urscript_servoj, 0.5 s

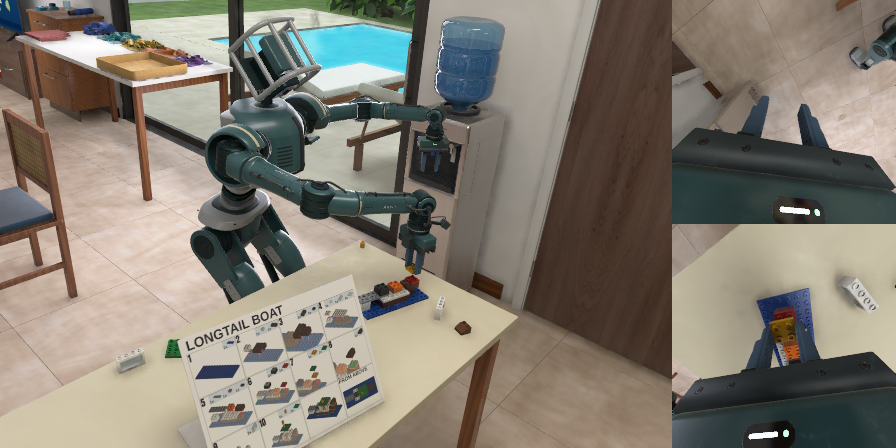R joints 84 16 -91 59 87 -85 -14, 584 -108 90, 0 0 -100, 83 -55 0, 31. L joints 72 74 -66 79 84 -96 -55, 450 520 156, -1 0 -100, -86 -51 0, 41. Torso joints 324. Base. Camera 910 -1544 967, -33 82 -46, 91 40 6
servoj([1.4662, 0.2832, -1.5865, 1.0272, 1.5100, -1.4818, -0.2383]) # right
rq_move(184) # right
servoj([1.2645, 1.2873, -1.1537, 1.3832, 1.4619, -1.6816, -0.9654]) # left
rq_move(159) # left
set_torso([0.324])
set_base([0.000, 0.000, 0.0000])

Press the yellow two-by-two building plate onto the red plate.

servoj([1.4504, 0.2825, -1.5911, 1.0137, 1.4980, -1.4639, -0.2494]) # right
rq_move(228) # right
set_base([0.000, 0.000, 0.0002])
